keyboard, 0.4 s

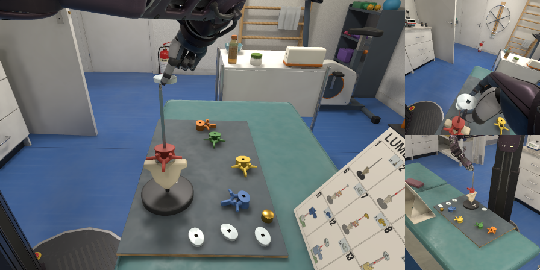R -68 167 495, -47 88 0, 2 2 100, 18, tips 13 17 105, 12 58 105, 6 37 53, -8 36 47, -19 35 43. Base. Camera 525, 1 53 85, 100 -2 0

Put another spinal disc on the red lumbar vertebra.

> a10 r2 w11 q3 x15 thumb -1 -7 2 index -1 6 3 middle 0 1 -1
